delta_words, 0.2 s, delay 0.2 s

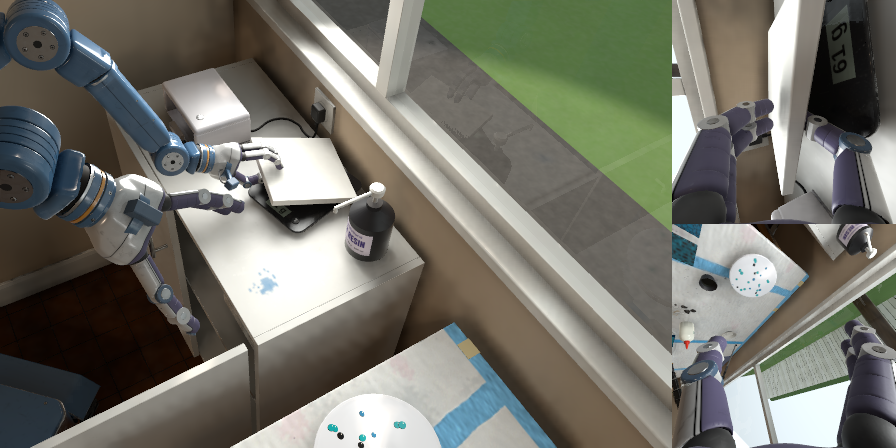R -97 586 415, 67 74 8, 20 -29 94, 126, tips 0 -75 146, 12 74 147, -12 74 147. L -56 981 954, 86 41 30, -39 91 -13, 23, tips 0 21 144, 12 -19 145, -12 -19 146. Camera 1401, 7 77 63, 100 -9 0

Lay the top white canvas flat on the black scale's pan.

R right 0t500500500i500500500m500500500 L left 1 down 10 tipnear 3 tipleft 9 open 19t500512501i500493501m500492501
